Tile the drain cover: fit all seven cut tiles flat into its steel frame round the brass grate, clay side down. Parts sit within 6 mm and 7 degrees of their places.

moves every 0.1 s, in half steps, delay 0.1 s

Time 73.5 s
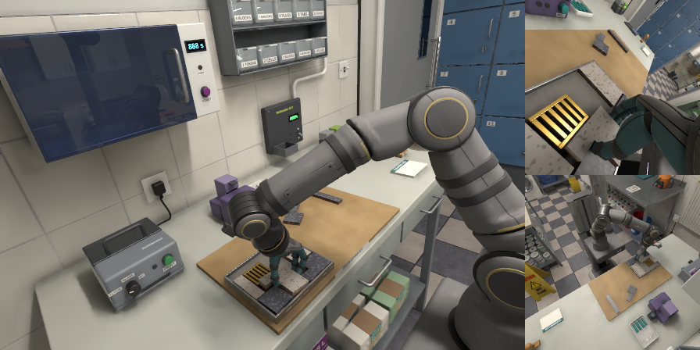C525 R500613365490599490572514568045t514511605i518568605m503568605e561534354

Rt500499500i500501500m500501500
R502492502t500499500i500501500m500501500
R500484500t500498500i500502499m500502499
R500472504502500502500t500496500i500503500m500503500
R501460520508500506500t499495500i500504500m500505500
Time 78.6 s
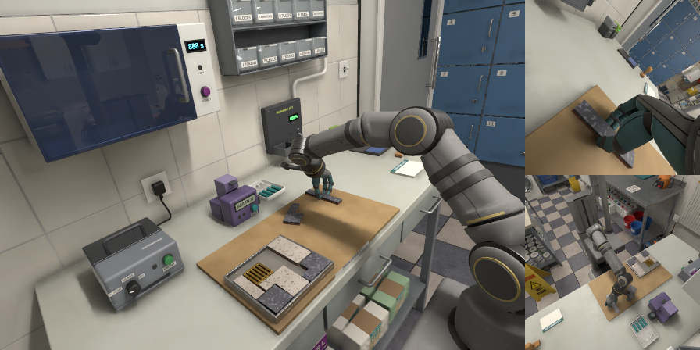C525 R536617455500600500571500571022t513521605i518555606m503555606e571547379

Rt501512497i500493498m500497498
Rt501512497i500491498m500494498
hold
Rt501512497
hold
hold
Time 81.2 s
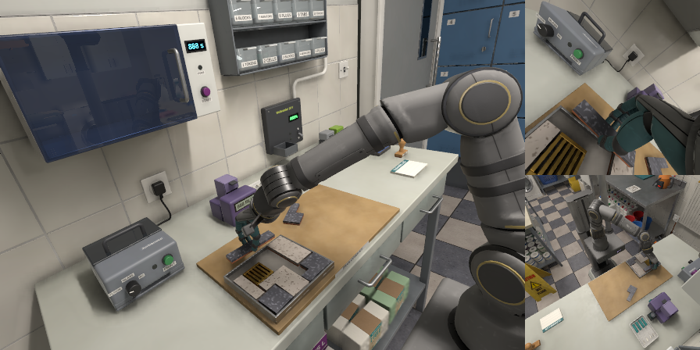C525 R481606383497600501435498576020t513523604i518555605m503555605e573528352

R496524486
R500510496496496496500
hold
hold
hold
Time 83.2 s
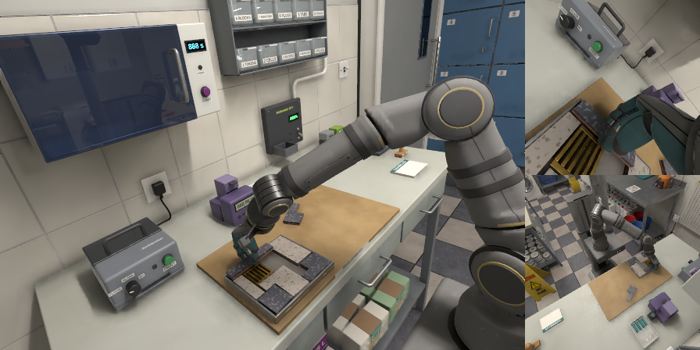C525 R480612381504600496432505573019t513523604i518555605m503555605e569532357

hold
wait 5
Rt501507499i499496499m500498500
Rt499500500i500499500m500499500
R502496502t500499500i500501500m500501500
R502492502t500499500i500502500m500502500
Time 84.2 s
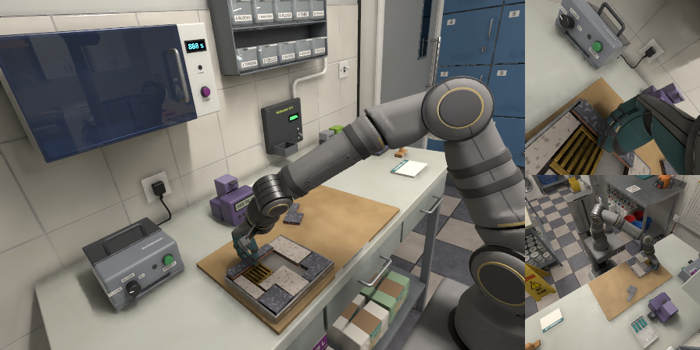C525 R479612381503600496432505573022t513521605i518555606m503556606e569532358

R500482502t500499500i500503500m500503500
R500472504502500504500t500498500i500503500m500503500
R504462514508498514500t500492500i500509500m500508500
R509458532515492526500t500487500i500513500m500513500
R516464570521484529500t500484500i500516500m500515500
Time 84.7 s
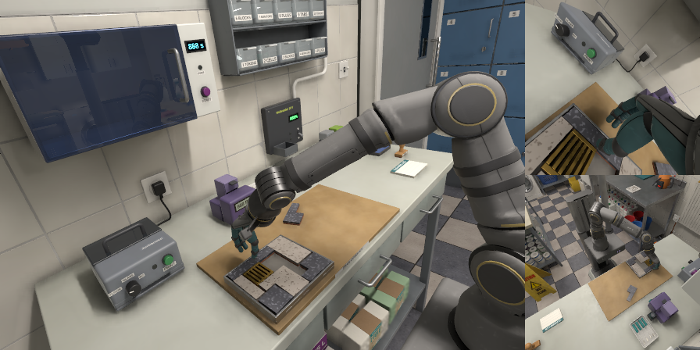C525 R480607383498600499431499572034t512516605i518563606m503563606e571530355

R525472603523478525500m500511500e536490495
R543484623518474513500e541500523
R566492626514470504500e557510552
R587498622514470498500e582522576
R599502613516470496500
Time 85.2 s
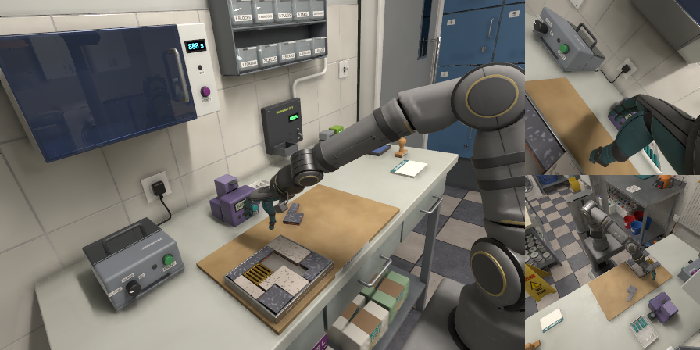C525 R489602407484598512419480556061t512503605i518576606m503576606e581528356

R599508605518472497500
R589516596518474499500
R570522576516480500500
R551524553512486500500
R527516527
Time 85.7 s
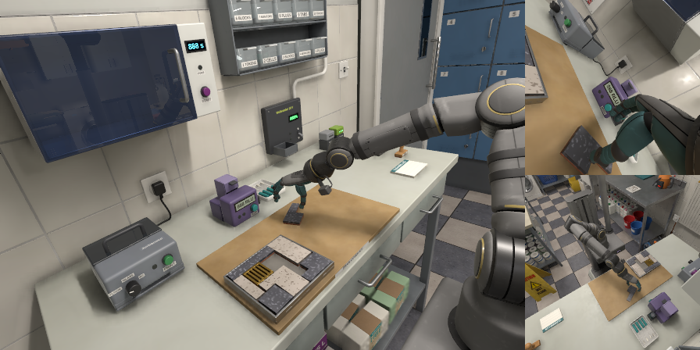C525 R509605429482596521410475536061t512502605i518576606m503576606e605540374

R512508512
hold
R500500500500500498500
hold
hold
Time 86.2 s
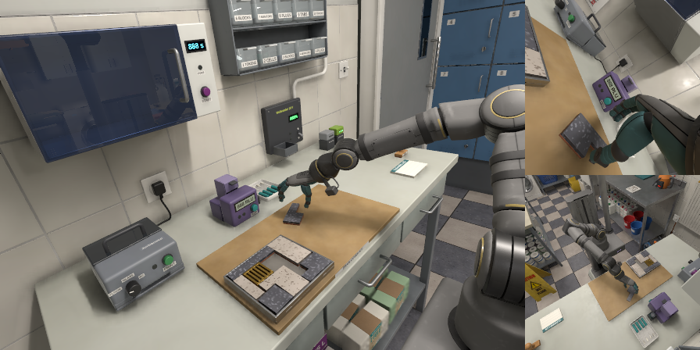C525 R511607431482596522409475533061t512502605i518576606m503576606e609543376

hold
hold
hold
R498500500
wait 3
R500506502492500494500
R498514504484500488500
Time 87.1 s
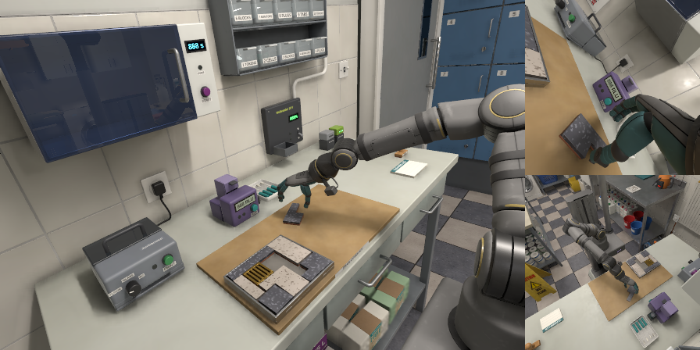C525 R511607431483596522409476533061t512502605i518576606m503576606e608543376

R496522504475500481500
R496526504473500477500
R496528504475500479500
R498528502482500485500
R500530500488500490500
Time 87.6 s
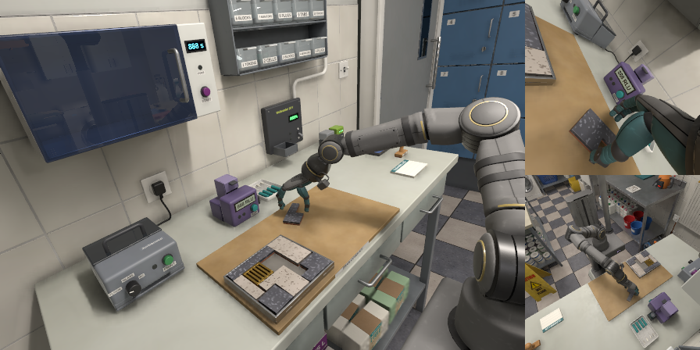C525 R511613431497600504407496536061t512502605i518576606m503576606e604549383

R500528500
R500520500
hold
hold
hold
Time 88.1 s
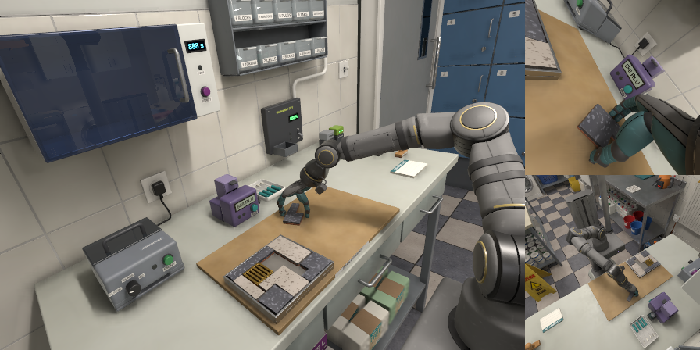C525 R511617431500600500407500536061t512502605i518576606m503576606e602552386

Rt500503500i500499500m500497500
Rt500508500i500493500m500492500
Rt500512500i500490500m500488500
Rt500511500i500490500m500488500
Rt500502500i500489499m500501499
Rt500507500i500498500m500498499
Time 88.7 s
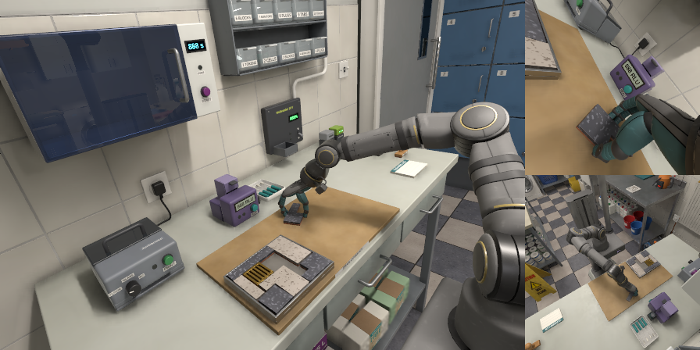C525 R511617431500600500407500536046t513509605i518568606m503567606e602552386

Rt501516498i500495499m500496498
Rt502523496i499491498m500493498
Ri499489498
Rt501521496i499486498m501490498
hold
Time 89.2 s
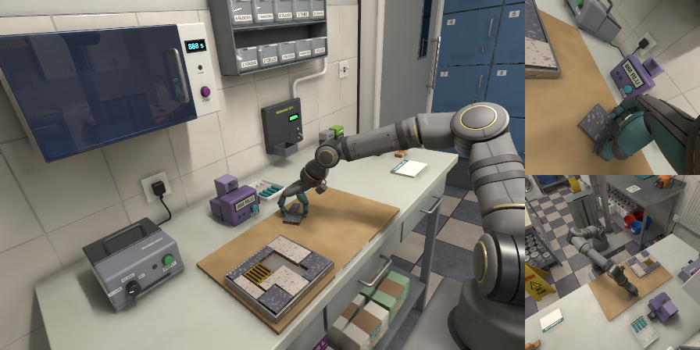C525 R511617431500600500407500536045t513511604i517568605m503569605e602552386

Ri500486498
hold
hold
R500480500
R498460500500500502500e506494494
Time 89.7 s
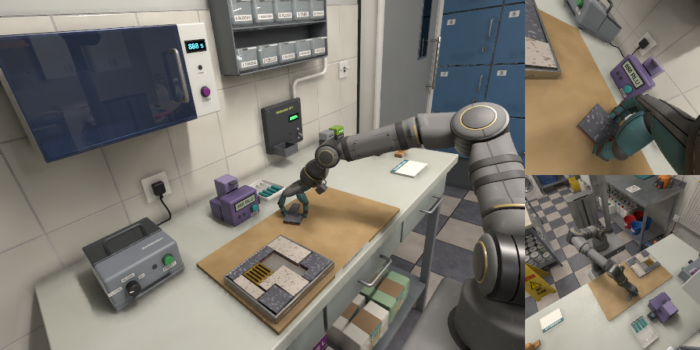C525 R511617431500600500407500536045t513511605i518568605m504568605e602552386

R496440492506508506500e509474478
R492434482510518512500e507450456
R483444468516536518500
R473464457517550522500
R461482455509558520500
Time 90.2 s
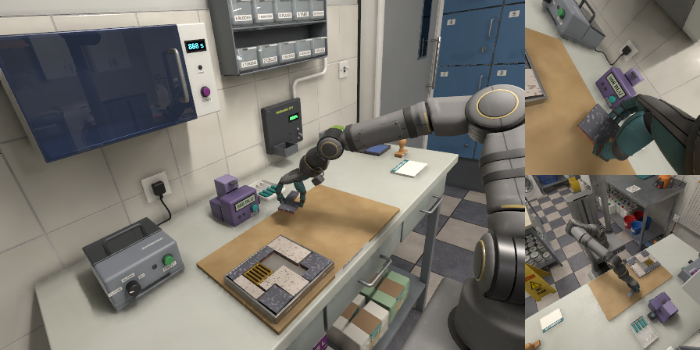C525 R509605428493599508414490550045t513511605i518568605m504568605e602543378

R451484459501562518500e389430381
R445482466497566520500e405462411
R445482464497568524500e432484444
R451486459497568528500
R459490453497566530500
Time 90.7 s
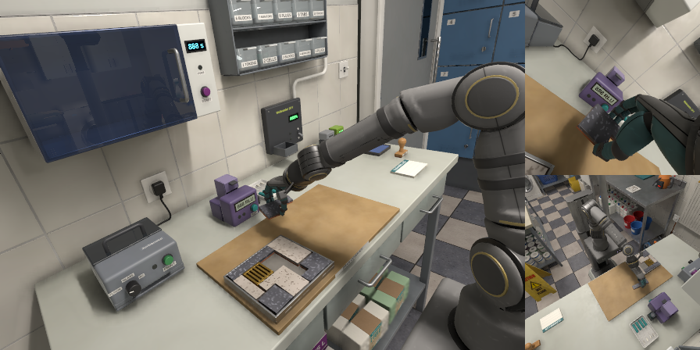C525 R497602418483597515452479585045t513511605i518568605m504568605e581527354

R474494439493566528500
R492498424487566522500
R512502412478566515500
R525504405474566507500
R527508409472566501500
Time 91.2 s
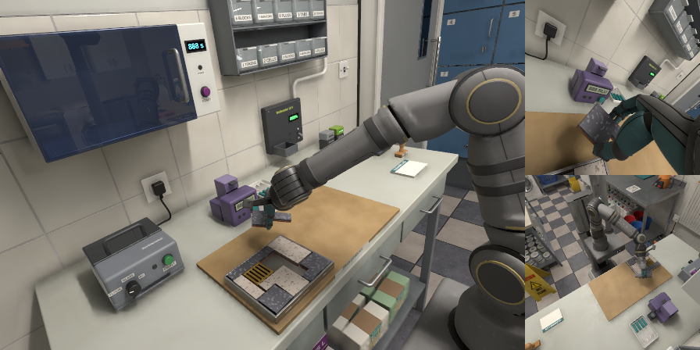C525 R493601402475595518506483598045t513511605i518568605m504568605e575527350

R522510415472566497500
R512514428472566491500
R502516436472564487500
R497522448473558481500
R497526458477548477500
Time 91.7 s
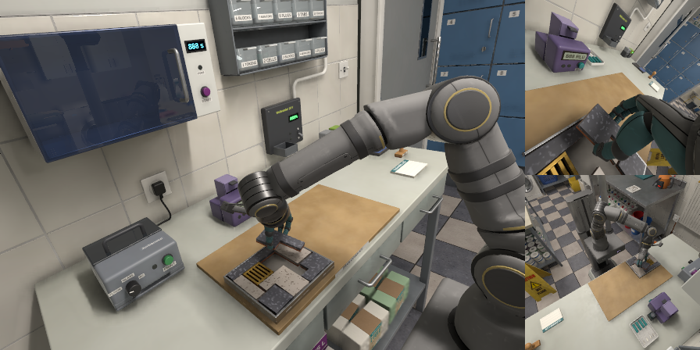C525 R497603383487599508555500584045t513511605i518568605m504568605e567531353

R497532472483534478500e443546534
R500534484490520486500e461536525
R500524494494510492500
hold
hold
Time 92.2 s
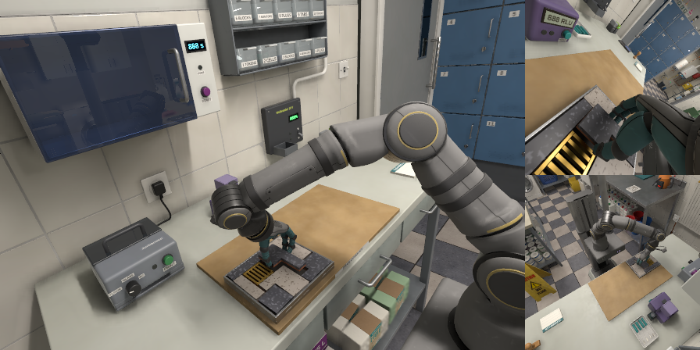C525 R497610378500600500571500570045t513511605i518568605m504568605e555540359

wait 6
R502498502
hold
hold
hold
R502504502
R504508502502500502500
R504512502
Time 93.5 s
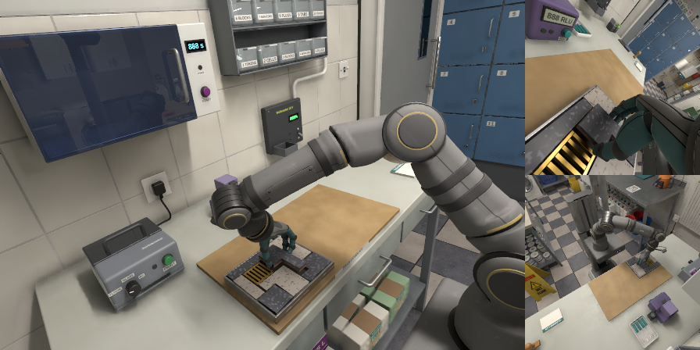C525 R497611378500600500571500570045t513511605i518568605m504568605e555540360

R502510502
hold
hold
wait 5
R502500500
R502500498
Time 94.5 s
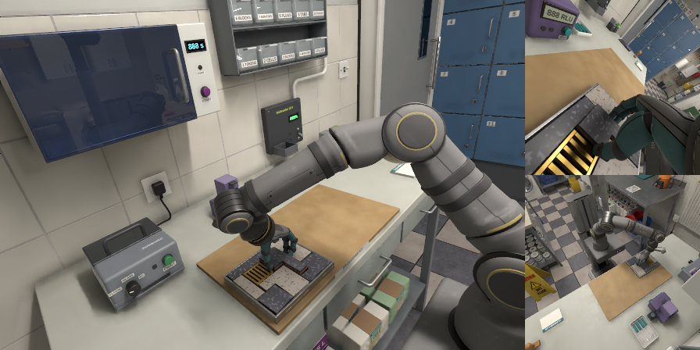C525 R497612378499600500571500570045t513511605i518568605m504568605e555540360

hold
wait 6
Rt501511499i500493500m500495500
R502496502t500501500i500499500m500499500
Rt500499500i500501500m500501500
R500492502t500499500i500502500m500502500
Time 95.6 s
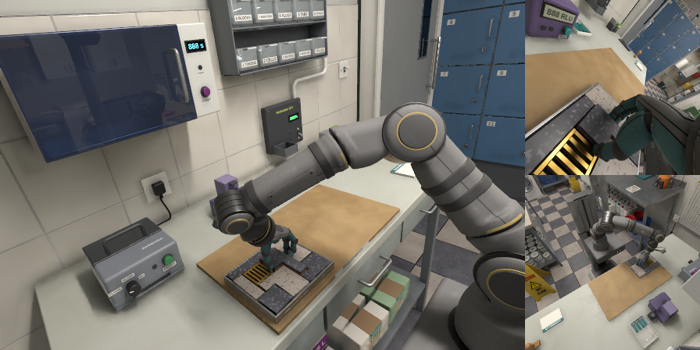C525 R497612378499600500571500570046t513510605i518568605m504568606e555540360

R500484500t500499500i500502500m500502500
R500470500t500498500i500503500m500503500
R502450500502500504500t500492500i500508500m500508500
R502430502506500512500t500488500i500512500m500513500
R506410500511500524500t500485499i500512500m500516500
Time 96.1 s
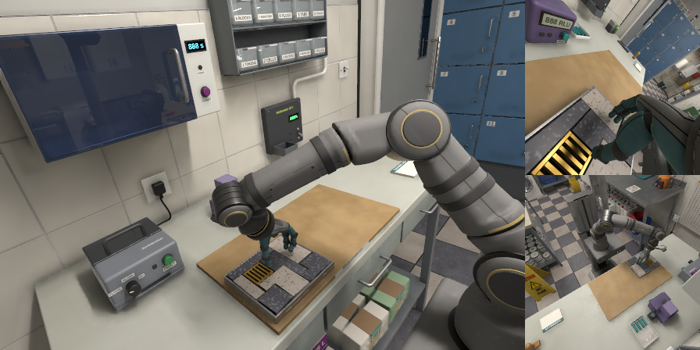C525 R497607378499600501571500570055t513506605i518573606m504573606e556538358

R506400498515500536500t500488498i499508499
R506410498517500536500i500507498
R506432500513500528500i500504499
R502462500506500516500t500499500
hold
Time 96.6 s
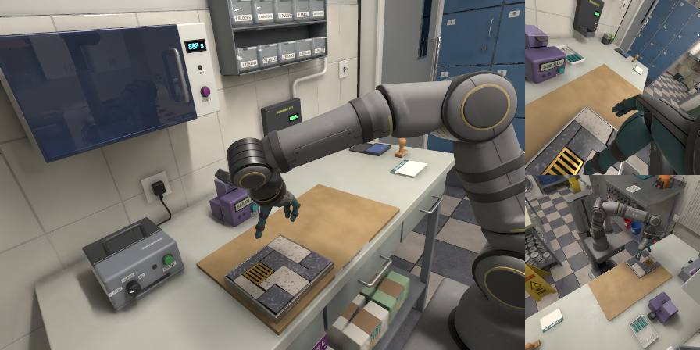C525 R497587378476596512570509570081t513490603i518589604m503589606e569528348

R500496502
hold
hold
hold
hold
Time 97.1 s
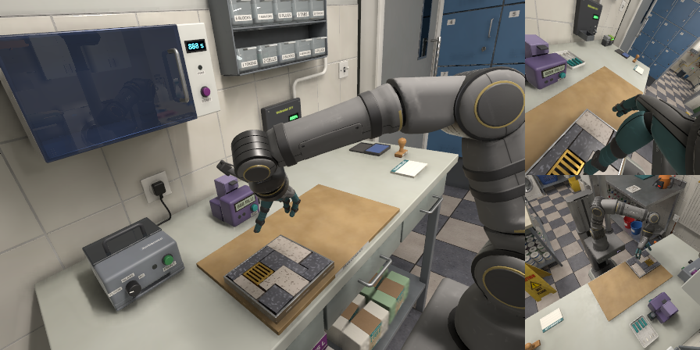C525 R497585378473595513570510571081t513490603i518589604m503589606e571527346

hold
hold
hold
hold
hold
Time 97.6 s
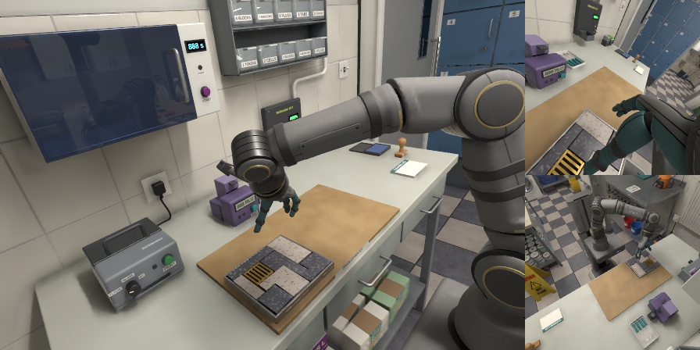C525 R497585378473596513570510571081t513490603i518589604m503589606e571527346

done
